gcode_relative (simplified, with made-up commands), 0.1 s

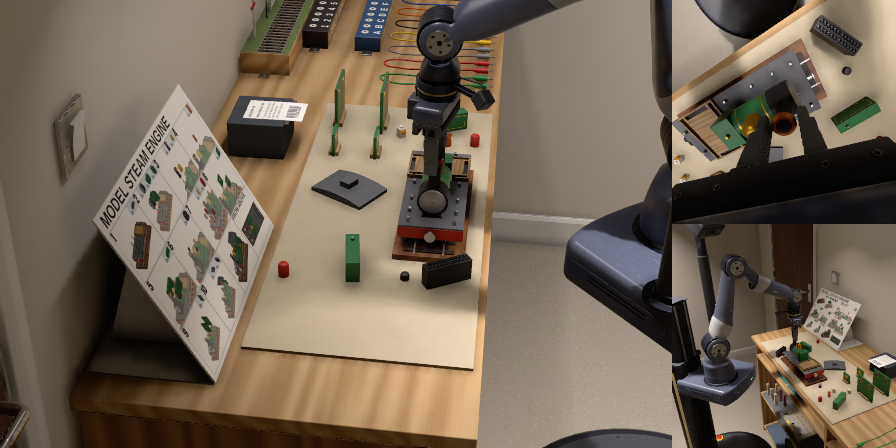R 318 324 1009, -1 0 -100, -59 81 0, 32. Base. Camera -940 1310 1904, 71 -45 -54, -54 -84 0

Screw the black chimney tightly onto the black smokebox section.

G91 G1 X0.0 Y0.0 Z0.0 A0.0 B0.0 C0.0 S0.0
